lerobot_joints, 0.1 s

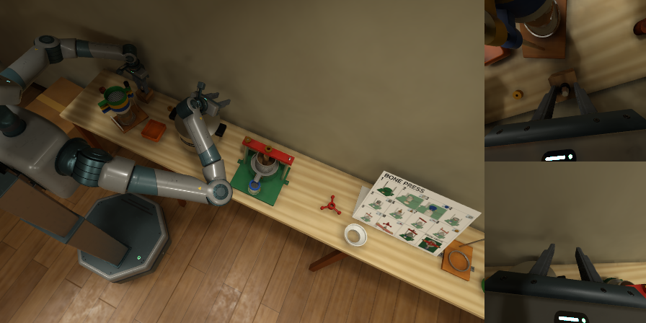R joints 38 63 -27 130 34 -84 -125, 645 -421 347, 81 -14 -57, -17 -99 0, 53. L joints 78 21 -98 74 82 -75 44, 691 114 77, 0 0 -100, 18 98 0, 44. Torso joints 779. Base. Camera -116 -829 1411, 43 16 -89, 43 -90 5
{"right_j1.pos": 37.8, "right_j2.pos": 62.7, "right_j3.pos": -27.5, "right_j4.pos": 130.4, "right_j5.pos": 33.8, "right_j6.pos": -84.0, "right_j7.pos": -124.6, "right_grip.pos": 42, "left_j1.pos": 78.3, "left_j2.pos": 21.0, "left_j3.pos": -97.8, "left_j4.pos": 74.1, "left_j5.pos": 82.4, "left_j6.pos": -75.2, "left_j7.pos": 44.4, "left_grip.pos": 35, "t1.pos": 779.3, "forward.pos": 0.0, "left.pos": 0.0, "turn_left.pos": 0.0}

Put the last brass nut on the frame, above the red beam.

{"right_j1.pos": 37.8, "right_j2.pos": 62.7, "right_j3.pos": -27.5, "right_j4.pos": 130.4, "right_j5.pos": 33.8, "right_j6.pos": -84.0, "right_j7.pos": -124.6, "right_grip.pos": 42, "left_j1.pos": 78.3, "left_j2.pos": 20.9, "left_j3.pos": -97.7, "left_j4.pos": 73.9, "left_j5.pos": 82.5, "left_j6.pos": -75.3, "left_j7.pos": 44.3, "left_grip.pos": 29, "t1.pos": 779.3, "forward.pos": 0.1, "left.pos": 0.0, "turn_left.pos": 0.0}
